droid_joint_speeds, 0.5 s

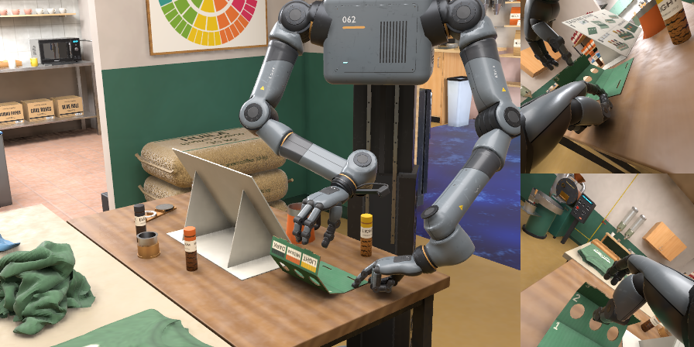R joints 25 23 -80 88 -26 -96 117, 482 -77 940, 33 -22 -92, 77 -50 40, 61, tips 16 9 124, 27 86 125, 6 85 125, -13 40 65. L joints 19 24 -43 62 100 -51 -98, 435 69 792, 1 -31 -95, -4 95 -31, 0, tips 35 -77 95, 29 -109 121, 6 -40 65, -13 -37 59. Torso joints 875. Base. Camera 1749 239 1459, -91 -32 -26, -32 95 -3

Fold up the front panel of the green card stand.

[-0.03, 0.35, 0.44, 0.45, 0.70, 0.23, -0.41, 0.00, 0.002, -0.028, -0.002, 0.003, 0.029, -0.004, 0.000, 0.031, 0.001, 0.000, 0.000, 0.002, 0.00, 0.01, 0.00, 0.01, 0.00, 0.00, 0.00, 1.00, 0.000, 0.000, 0.000, 0.000, -0.002, -0.001, 0.000, 0.000, 0.000, 0.000, 0.000, 0.000, -0.001, 0.000, 0.000, 0.000]
